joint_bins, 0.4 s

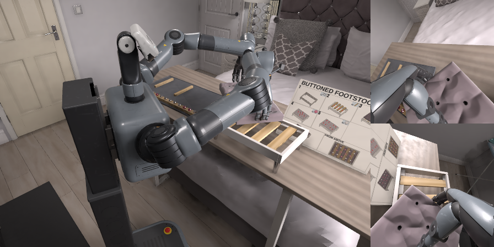R joints 109 25 -89 66 112 -95 166, 625 48 200, 12 44 -89, -25 -86 -45, 96, tips 17 -13 122, 29 108 123, 6 108 124, -18 108 121. L joints 109 56 -108 71 106 -85 104, 688 285 216, -10 -36 -93, -25 -89 37, 96, tips 17 13 122, 29 -108 123, 6 -108 124, -18 -107 121. Torso joints 622. Base. Camera -56 -713 767, 31 77 -56, 92 -38 -2

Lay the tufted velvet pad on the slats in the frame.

128 135 128 136 128 129 129 238 128 128 128 128 128 128 128 127 128 128 128 128 129 127 129 131 128 128 132 238 128 128 128 128 127 128 128 128 128 128 128 128 128 128 128 128
